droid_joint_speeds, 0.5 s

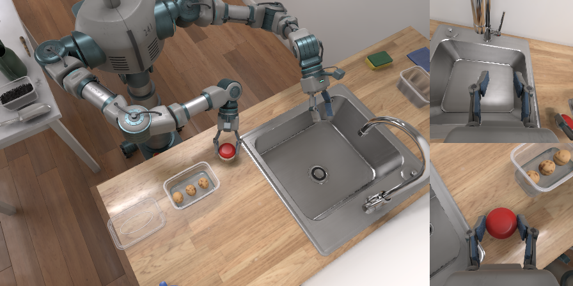R joints 86 -15 -93 76 -130 108 121, 494 133 52, 55 -34 -76, -55 -83 -2, 61. L joints 54 68 -32 104 63 -64 -148, 606 421 202, 79 -10 -60, 0 -99 16, 50. Torso joints 363. Base. Camera 853 -152 991, -38 25 -89, 52 85 1

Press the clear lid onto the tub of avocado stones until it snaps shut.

[0.00, 0.00, 0.00, -0.01, 0.00, 0.00, 0.00, 0.20, 0.00, 0.00, 0.00, 0.00, 0.00, 0.00, 0.00, 0.48, 0.000, 0.000, 0.000, 0.000]
